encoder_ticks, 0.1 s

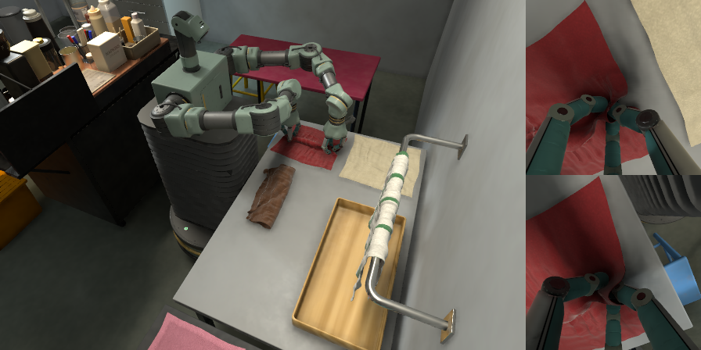R joints 101 -4 -102 99 -108 91 137, 379 111 792, 0 0 -100, -46 89 0, 14, tips 0 -15 143, -9 -3 141, -17 10 144. L joints 97 19 -103 76 -110 97 23, 578 100 794, 0 0 -100, 100 -4 0, 6, tips 0 -1 146, 13 -9 146, -13 -9 146. Torso joints 206. Base. Camera 779 -950 1769, -31 61 -73, 91 41 -4
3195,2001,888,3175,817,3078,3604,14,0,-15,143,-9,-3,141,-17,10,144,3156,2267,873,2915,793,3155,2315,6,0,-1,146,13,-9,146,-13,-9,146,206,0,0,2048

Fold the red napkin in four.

3197,2002,890,3176,819,3079,3603,12,0,-13,143,-11,-6,139,-15,8,143,3158,2268,873,2914,794,3158,2313,0,0,-10,141,2,-1,140,-2,-2,140,206,0,0,2048
